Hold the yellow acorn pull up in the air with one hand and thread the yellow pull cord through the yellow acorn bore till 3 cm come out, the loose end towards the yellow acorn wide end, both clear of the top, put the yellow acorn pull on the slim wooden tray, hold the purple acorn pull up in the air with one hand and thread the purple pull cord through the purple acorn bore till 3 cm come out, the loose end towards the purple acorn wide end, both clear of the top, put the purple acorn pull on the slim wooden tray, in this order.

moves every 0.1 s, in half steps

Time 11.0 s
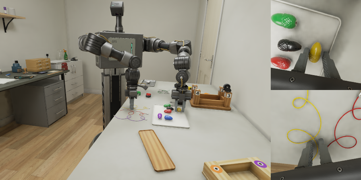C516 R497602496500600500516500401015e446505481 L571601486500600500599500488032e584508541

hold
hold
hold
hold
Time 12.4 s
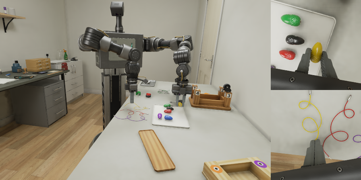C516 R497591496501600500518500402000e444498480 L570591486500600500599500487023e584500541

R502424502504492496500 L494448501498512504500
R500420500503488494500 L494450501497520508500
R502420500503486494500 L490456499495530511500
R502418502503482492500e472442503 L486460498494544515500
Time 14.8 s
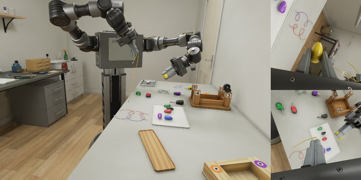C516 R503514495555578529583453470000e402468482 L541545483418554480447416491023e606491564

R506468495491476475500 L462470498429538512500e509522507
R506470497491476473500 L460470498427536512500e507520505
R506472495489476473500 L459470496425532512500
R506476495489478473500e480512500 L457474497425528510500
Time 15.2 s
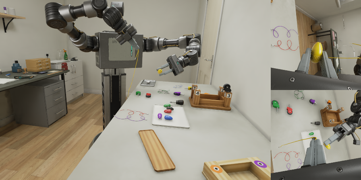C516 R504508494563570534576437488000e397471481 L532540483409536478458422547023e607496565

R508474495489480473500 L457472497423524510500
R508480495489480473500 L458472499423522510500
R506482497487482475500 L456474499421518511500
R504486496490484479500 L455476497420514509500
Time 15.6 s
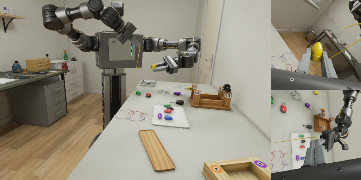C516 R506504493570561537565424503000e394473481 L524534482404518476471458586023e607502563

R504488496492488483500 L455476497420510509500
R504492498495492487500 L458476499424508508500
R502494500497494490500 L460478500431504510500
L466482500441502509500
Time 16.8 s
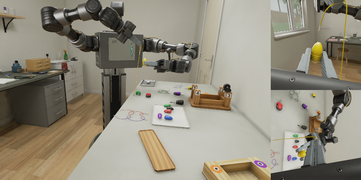C516 R506503493573556539557419510000e392475480 L511528481403492478476526594023e602512558

hold
R500500502
hold
hold
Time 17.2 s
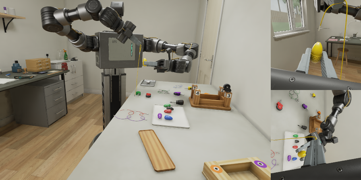C516 R506503493573556539557419510000e392475480 L511528481403492478476526594023e602512558

hold
hold
hold
hold
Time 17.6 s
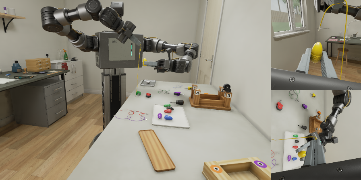C516 R506503493573556539557419510000e392475480 L511528481403492478476526594023e602512558

hold
hold
hold
hold
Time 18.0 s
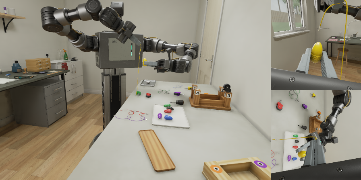C516 R506503493573556539557419510000e392475480 L511528481403492478476526594023e602512558

hold
hold
hold
hold
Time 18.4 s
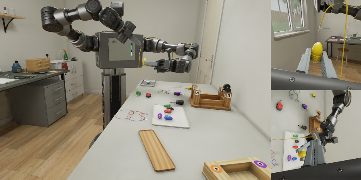C516 R506503493573556539557419510000e392475480 L511528481403492478476526594023e602512558

hold
hold
hold
L498500500
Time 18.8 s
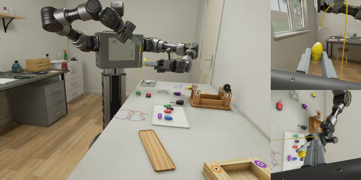C516 R506503493573556539557419510000e392475480 L511528481403492478476526594023e602512558

L494498499499502506500
L488496497495504511500
L475492493492506521500
L467490490489508527500
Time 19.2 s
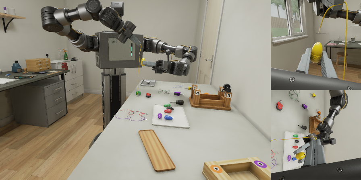C516 R507503493573556539557419510000e392475480 L508527480403482481477527593023e599517555

L462488488487508532500
L465486490485508532500
L473486495489506525500
L484486500492504517500
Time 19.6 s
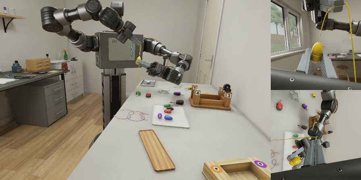C516 R506503493573556539557419510000e392475480 L502524478408463489476531592023e589532550

L494488503497502508500
L498490504
hold
hold
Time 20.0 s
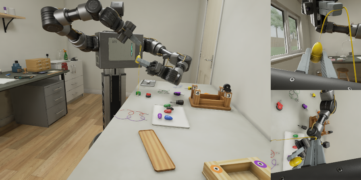C516 R506503493573556539557419510000e392475480 L502523479409460489476531592023e588533549

hold
hold
L500498500
L500496502
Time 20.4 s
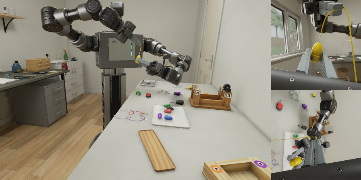C516 R506503493573556539557419510000e392475480 L502523479409461489476531592023e588533549

L500492502
L500490504
L502488504
L503486506
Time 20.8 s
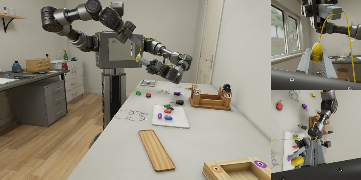C516 R506503493573556539557419510000e392475480 L502521480409461489476531592023e589532550

L505484508
L505480510
L505476510e512476503
L505476510497498494500
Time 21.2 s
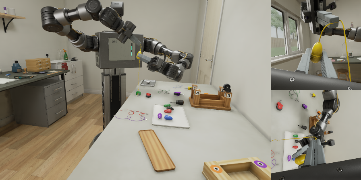C516 R507503493573556539557419510000e392475480 L503517481409461489476531592023e591529551

L507478509495494487500
L509480509491490477500
L509484509489486471500
L509486511487486471500
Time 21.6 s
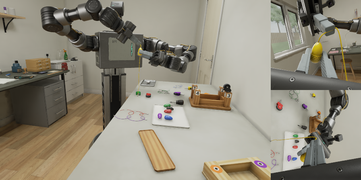C516 R507503493573556539557419510000e392475480 L504513483405475484475541588023e598516553

L507486511489488473500
L507486511491488475500
L507488511491488477500
L505490510492492481500
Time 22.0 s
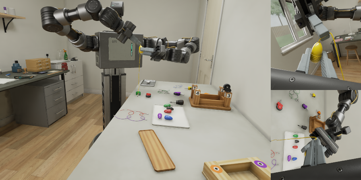C516 R506503493573556539557419510000e392475480 L506510485403490477475551582023e603502558

L505492506495494487500
L500496504497498492500
hold
hold
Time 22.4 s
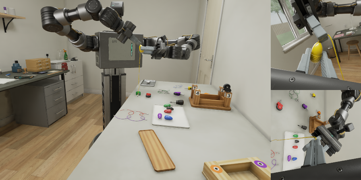C516 R506503493573556539557419510000e392475480 L506510486403494476477554581023e604497560

hold
hold
L500498500
hold
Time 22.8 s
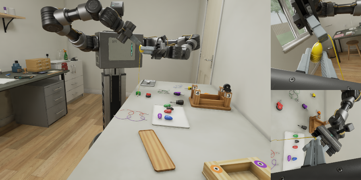C516 R506503493573556539557419510000e392475480 L506510486403494476477554581023e604497560

hold
hold
hold
hold
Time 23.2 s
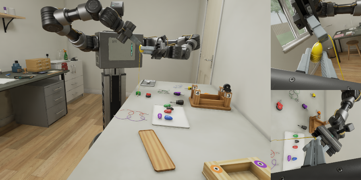C516 R506503493573556539557419510000e392475480 L506510486403494476477554581023e604497560

hold
hold
hold
hold
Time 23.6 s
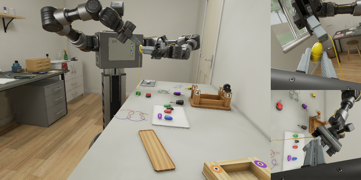C516 R506503493573556539557419510000e392475480 L506510486403494476477554581023e604497560

hold
hold
hold
hold
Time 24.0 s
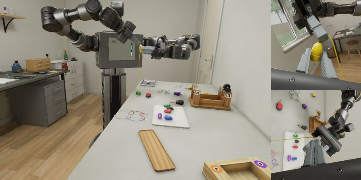C516 R506503493573556539557419510000e392475480 L506510486403494476477554581023e604497560

hold
hold
hold
hold
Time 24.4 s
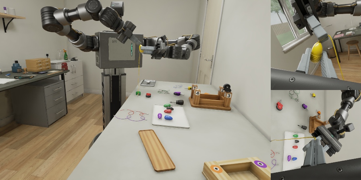C516 R506503493573556539557419510000e392475480 L506510486403494476477554581023e604497560

hold
hold
hold
hold
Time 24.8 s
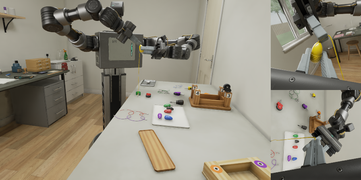C516 R506503493573556539557419510000e392475480 L506510486403494476477554581023e604497560

hold
hold
hold
hold
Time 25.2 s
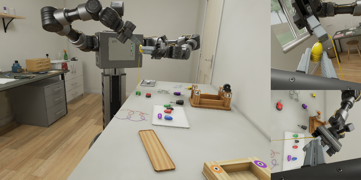C516 R506503493573556539557419510000e392475480 L506510486403494476477554581023e604497560

hold
R500500500500500500515
hold
hold
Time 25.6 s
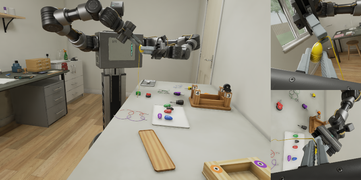C516 R506503493573556539557419510014e392475480 L506510486403494476477554581023e604497560

hold
hold
R496498498
R492494497
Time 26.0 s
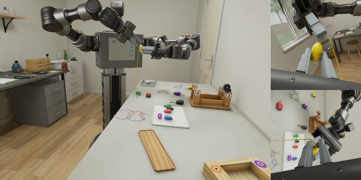C516 R506503492573556539557419510015e392475480 L506510486403494476477554581023e604497560

R487490493
R485488492502500500500
R483490488506502499500
R484494486512504499500
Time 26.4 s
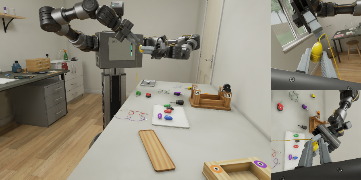C516 R503501490573555540557418508015e390475481 L506510486403494476477554581023e604497560

R490504485520506500500
R494512483528510499500
R500520482534512498500
R502522484536512500500
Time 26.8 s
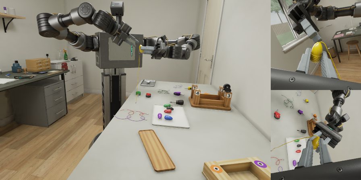C516 R502503487577546545556419487015e387483479 L506510486403494476477554581023e604497560

R504522485538510500500
R504522485538510500500
R506522485538508500500
R506524485538508502500
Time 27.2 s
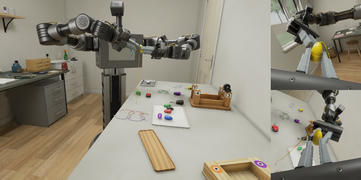C516 R503508484579533551555426462015e387494477 L506510486403494476477554581023e604497560

R509524487540506502500
R511524489540504502500
R513522491538504502500
R513520493534504502500
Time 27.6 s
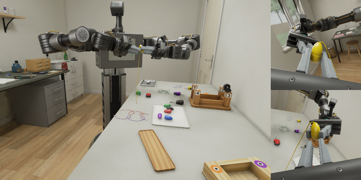C516 R505513481581520555555440442015e389505476 L506510486403494476477554581023e604497560

R516518498528502501500
R516514502520502500500
R519508508512500501500
R519506512
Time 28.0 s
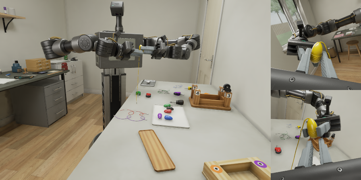C516 R509515482581514557555449434015e392512476 L506510486403494476477554581023e604497560

R518502514502500500500
R515502510e506496499
R511502507e504494500
R507502505e504498500
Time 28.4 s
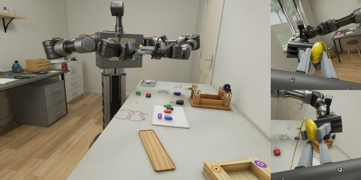C516 R512516484581513557555449434015e394512475 L506510486403494476477554581023e604497560

Re502502500
hold
hold
R500498500500500500485
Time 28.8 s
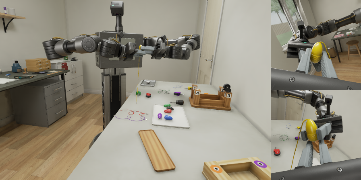C516 R512516484581513557555449434015e394512475 L506510486403494476477554581023e604497560

hold
hold
hold
R500502500
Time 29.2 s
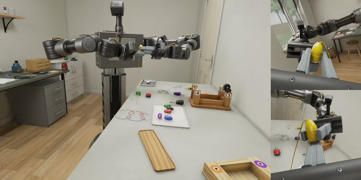C516 R512516484581513557555449434000e394512475 L506510486403494476477554581023e604497560

R502506496
R503514494
R505522489
R506526485
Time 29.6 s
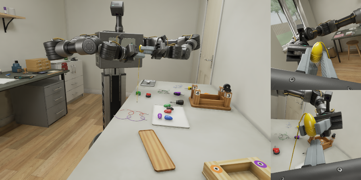C516 R513519483581513557555449434000e395513475 L506510486403494476477554581023e604497560

R506528483
R506528483
R505524487
R505516491500500500515
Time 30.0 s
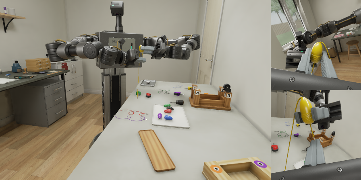C516 R514524479581513557555449434000e398515475 L506510486403494476477554581023e604497560

R504508496
hold
hold
R496500498
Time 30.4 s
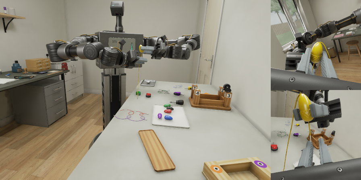C516 R514525479581513557555449434015e398515475 L506510486403494476477554581023e604497560

R487498491
R474496483
R454492469
R435488455
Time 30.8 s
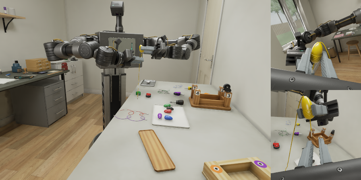C516 R508524474581513557555449434015e395514475 L506510486403494476477554581023e604497560

R419486444
R413486441
R426488450
R448490463
